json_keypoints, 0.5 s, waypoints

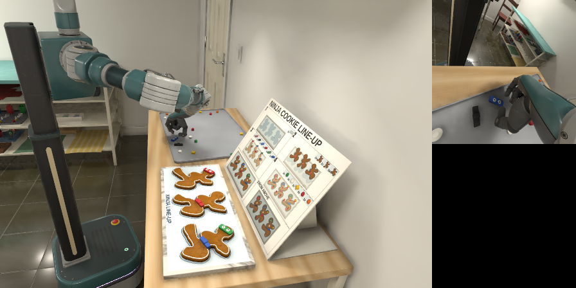R 378 -190 21, -1 0 -100, -41 91 1, 15, tips 18 26 106, 17 68 108, 7 44 74, -10 40 66, -22 39 59. Base. Camera -67 -1187 554, 48 74 -46, 85 -52 5
{"arm": {"points": [378.5, -190.5, 140.6, 384.9, -205.9, 20.5, 370.7, -174.0, 20.7], "thumb": [17.7, 25.8, 105.9], "index": [17.2, 67.7, 107.6], "middle": [6.5, 43.8, 73.9], "ring": [-10.1, 40.1, 65.8], "little": [-21.6, 38.5, 59.2]}, "base": [0.0, 0.0, 0.000]}

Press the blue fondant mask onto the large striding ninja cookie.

{"arm": {"points": [377.8, -186.0, 122.1, 384.1, -201.5, 1.9, 370.0, -169.0, 2.2], "thumb": [17.7, 25.1, 105.9], "index": [17.7, 67.9, 107.6], "middle": [6.5, 43.8, 73.7], "ring": [-10.1, 40.1, 65.7], "little": [-21.2, 38.4, 58.6]}}
